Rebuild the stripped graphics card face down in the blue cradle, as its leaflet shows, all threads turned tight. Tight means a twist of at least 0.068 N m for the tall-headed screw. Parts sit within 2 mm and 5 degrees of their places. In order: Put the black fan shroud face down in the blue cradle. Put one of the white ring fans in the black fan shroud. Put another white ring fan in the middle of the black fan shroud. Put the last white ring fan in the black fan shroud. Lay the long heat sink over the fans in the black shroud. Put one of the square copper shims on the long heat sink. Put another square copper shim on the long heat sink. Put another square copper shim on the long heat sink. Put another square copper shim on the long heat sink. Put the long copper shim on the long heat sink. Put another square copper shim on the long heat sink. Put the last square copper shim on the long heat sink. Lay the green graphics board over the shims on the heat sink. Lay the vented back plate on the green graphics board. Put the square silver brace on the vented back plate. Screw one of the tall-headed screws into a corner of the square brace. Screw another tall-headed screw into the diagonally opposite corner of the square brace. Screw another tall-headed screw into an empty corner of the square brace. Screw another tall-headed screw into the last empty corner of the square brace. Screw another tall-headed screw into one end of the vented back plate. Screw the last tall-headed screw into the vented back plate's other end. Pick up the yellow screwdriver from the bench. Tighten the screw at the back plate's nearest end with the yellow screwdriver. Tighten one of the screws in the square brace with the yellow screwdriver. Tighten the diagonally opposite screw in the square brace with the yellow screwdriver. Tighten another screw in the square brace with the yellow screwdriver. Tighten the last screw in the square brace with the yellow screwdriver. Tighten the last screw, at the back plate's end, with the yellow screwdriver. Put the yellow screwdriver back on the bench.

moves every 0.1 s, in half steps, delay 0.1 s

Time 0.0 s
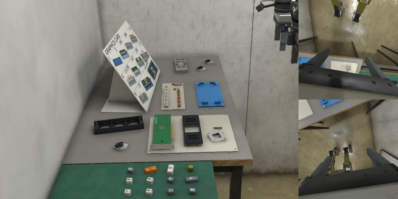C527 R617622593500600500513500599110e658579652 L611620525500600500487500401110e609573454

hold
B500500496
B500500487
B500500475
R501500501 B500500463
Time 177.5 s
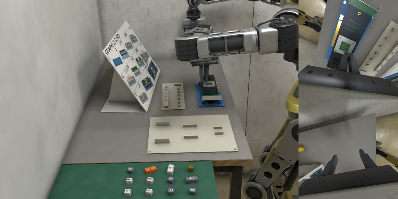C527 R544651693500600500600500497067e616590694 L546665609500600500401500486007e525601541

L500500500500500500510
L500500500500500500506
hold
hold
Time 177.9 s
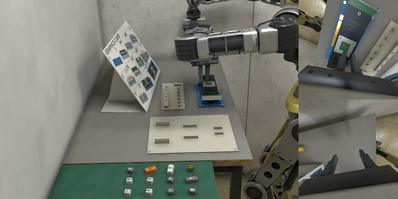C527 R544651693500600500600500497067e616590694 L546665609500600500401500486013e525601541

L500500500500476500500
L500500500500432500500
L500500500500402500500
L500500500500392500500
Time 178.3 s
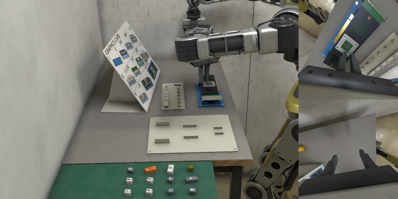C527 R544651693500600500600500497067e616590694 L546665609499600500407500463013e525601541

L500500500500390500500
L500500500501390499500e500504497
L500500500503390500500
L500500500500392500500
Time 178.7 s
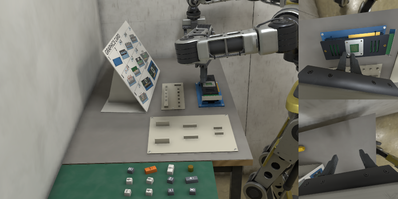C527 R544651693500600500600500497067e616590694 L546665609500600500474500403013e525603541

L500500500500392500500
L500500500500390500500
L500500500500390500500
L500500500501392501500
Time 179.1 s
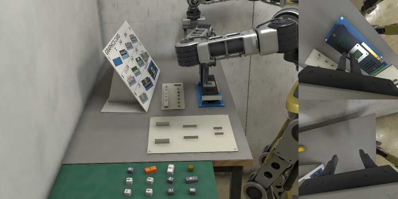C527 R544651693500600500600500497067e616590694 L546665609499600500553500415013e526605541

L500500500501392501500
L500500500503390500500
L500500500501390499500
L501500499500392500500
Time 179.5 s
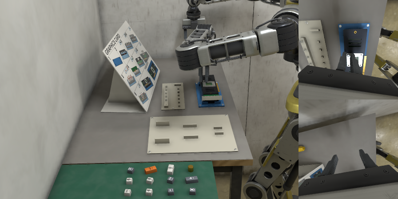C527 R544651693500600500600500497067e616590694 L546665609499600500598501481013e526608540

L500500500500392500500e501506501
L500500500500390500500
L500500500500390500500
L500500500501392501500
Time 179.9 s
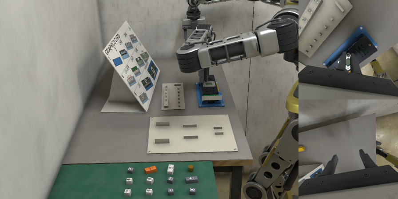C527 R544651693500600500600500497067e616590694 L546665609500600499580501559013e526610540

L500500500501392501500
L500500500501390499500
L500500500501390499500
L500500500500390500500
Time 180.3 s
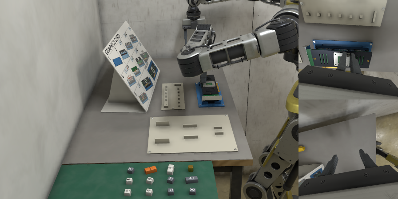C527 R544651693500600500600500497067e616590694 L546665609500600500511500599013e527614540

L500500500500392500500
L500500500500392500500
L500500500500416500500
L500502500500458500500
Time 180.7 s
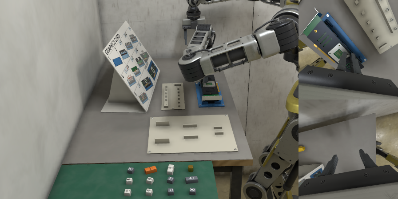C527 R544651693500600500600500497067e616590694 L546665609500600500437500577013e529618540

hold
hold
hold
L500500500500546500487
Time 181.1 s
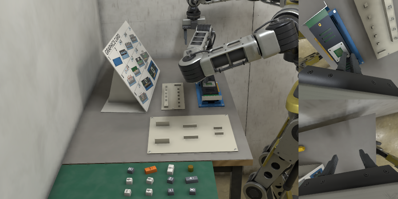C527 R544651693500600500600500497067e616590694 L546665609500600500429500570013e529619540

L500500500500592500500
L500498500500608500500
L500498500499610501500
L500500500499610501500
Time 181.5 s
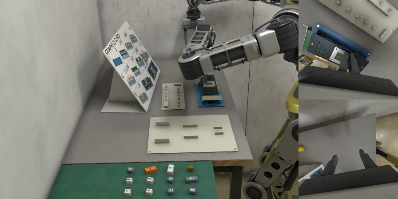C527 R544651693500600500600500497067e616590694 L546665609500600500485500599007e528616540

L500500500500610500500
L500500500499608499500
L500498500500608500500e496478504
L500498500500610500500
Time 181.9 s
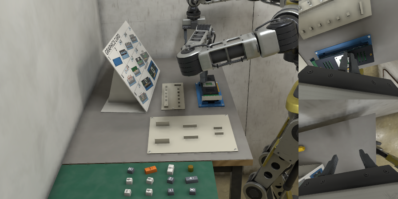C527 R544651693500600500600500497067e616590694 L546665609500600500563500578007e527613540

L500498500500610500500
L500500500499608501500
L500500500499608501500
L500498500500610500500
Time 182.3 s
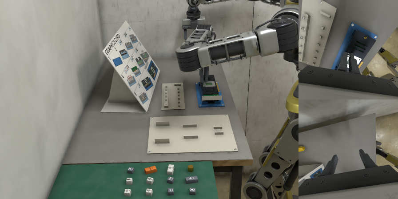C527 R544651693500600500600500497067e616590694 L546665609499600500600501507007e526609540

L500498500499610499500
L500500500499610501500
L501498501500608500500
L500498500500608500500
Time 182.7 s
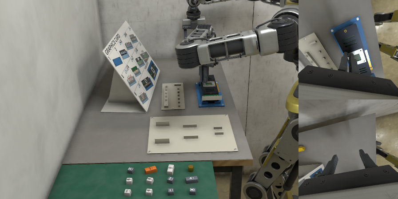C527 R544651693500600500600500497067e616590694 L546665609499600500573501431007e526607540

L500500500500610500500
L500498500499610501500
L500498500497608500500
L500500500497608500500
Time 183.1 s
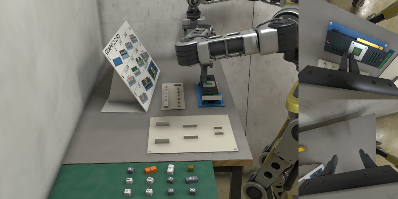C527 R544651693500600500600500497067e616590694 L546665609499600500499500400007e525605540

L500500500500610500500
L500498500500610500500
L500498500499610501500
L500498500499610501500
